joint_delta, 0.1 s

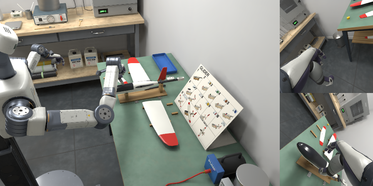R joints 70 3 -59 77 58 -72 -26, 614 125 163, 34 -6 -94, 15 99 -1, 64, tips 15 7 125, 23 86 125, 6 86 125, -10 40 66, -21 39 60. L joints -18 30 65 111 45 -89 1, 289 634 54, 9 -11 -99, -79 -61 0, 45, tips 15 -6 121, 15 -88 122, 6 -44 74, -10 -40 67, -21 -39 59. Torso joints 704. Base. Camera 240 -1014 1000, 32 72 -62, 91 -41 -1

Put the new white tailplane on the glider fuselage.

R500501501496502502496500t500500500i500500500m500500500r500500500l500500499 L501501497502498499503501t500500500m500501500r499500500l500501500 B512498465
